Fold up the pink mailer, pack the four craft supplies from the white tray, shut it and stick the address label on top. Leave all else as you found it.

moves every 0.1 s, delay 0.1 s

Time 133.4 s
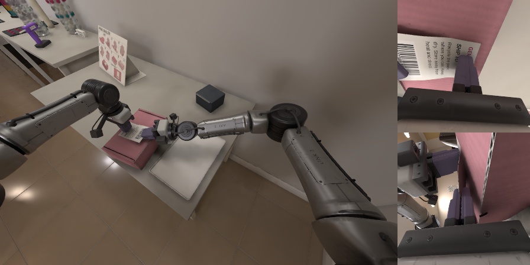C555 R446607324401516502516599499000e571582319 L426611333500600500408500539000e404553255 E478555

R501498500
R501497500
R501497500
hold
R503499500
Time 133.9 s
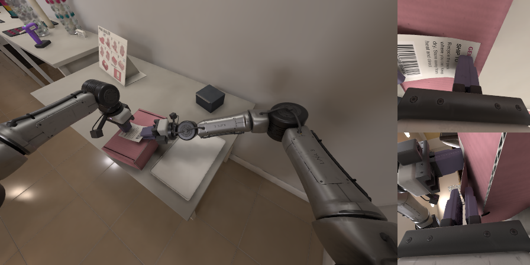C555 R446606324401516502516599500009e571581319 L426611333500600500408500539000e404554255 E478555

R517499499
R532498499
R542496499
R543493499
R541491499
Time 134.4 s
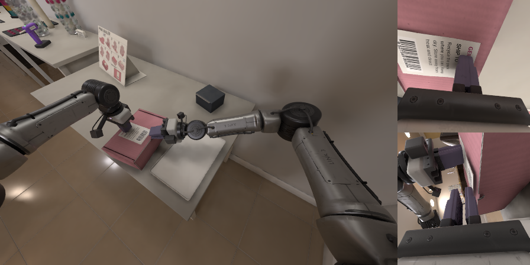C555 R456605324401516502516599500009e582580318 L426611333500600500408500539000e404554255 E478555

R536490499
R522493499
R508497499
R500500499
hold
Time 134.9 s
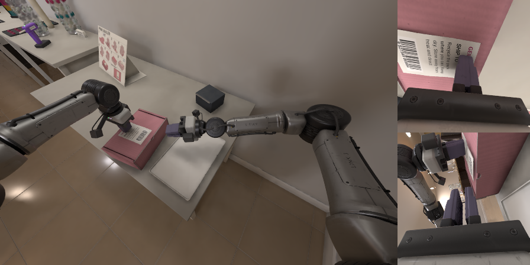C555 R471602324401516502516599500009e596579315 L426611333500600500408500539000e404554255 E478555

L501503500
L502496499
L506489498
L520489492
L532495486
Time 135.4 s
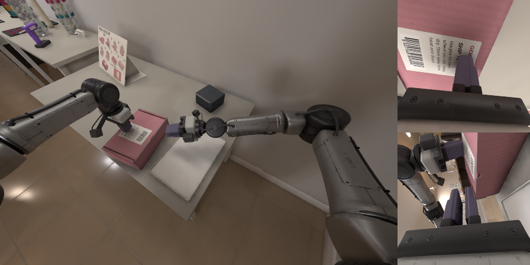C555 R471602324401516502516599500009e596579315 L427609332500600500408500539000e404553254 E478555

L525504488
L510509495e501500501
L501512500e502503503
L500510501
L500507500
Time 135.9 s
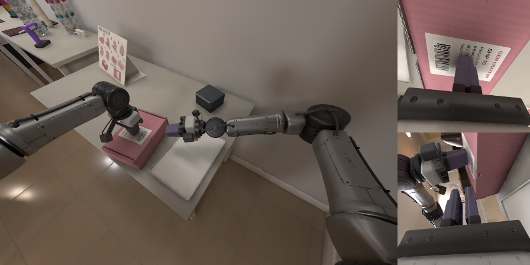C555 R471602324401516502516599500009e596579315 L436611328500600500408500539000e404551254 E478555

L500504500
L501496499
L505488498
L519487492
L531495487
